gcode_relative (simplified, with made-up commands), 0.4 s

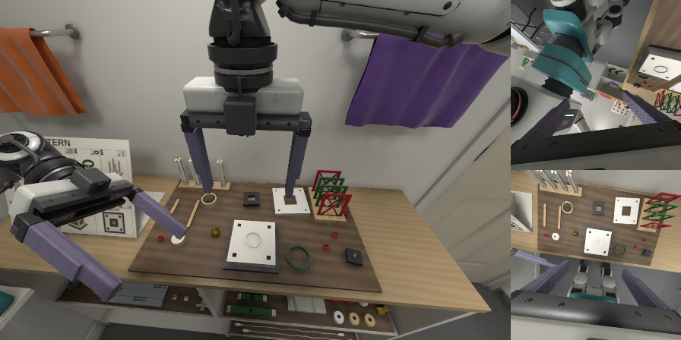R 371 36 1156, 0 0 -100, 0 -100 0, 128. L 271 172 1106, -36 -85 -39, 84 -11 -54, 128. Base. Head 4 40. Camera 155 7 1375, 76 6 -64, 8 -100 0

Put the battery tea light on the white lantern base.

T2 G91 G1 X-4.1 Y36.2 Z-41.9 A17.0 B-20.3 C-21.3 S128.0
